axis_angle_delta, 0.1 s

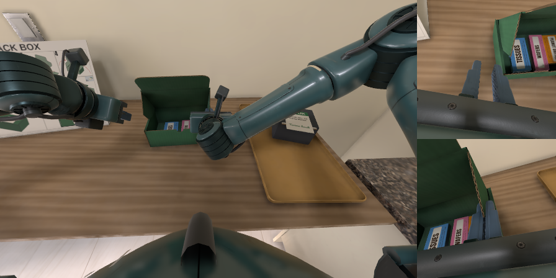R 526 -25 997, 96 1 -29, 0 -100 -4, 1. L 458 216 1036, 71 -6 -70, -20 -97 -12, 18. Base. Camera 112 -4 1261, 73 -3 -68, -5 -100 0

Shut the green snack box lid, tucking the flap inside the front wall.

right position: 0.0 0.0 -0.1; rotation: -0.14 0.99 -0.07 0.6; gripper: 0.0
left position: 0.0 1.0 1.2; rotation: 0.45 0.40 -0.80 9.4; gripper: 5.6
base: 0.0 0.0 0.0
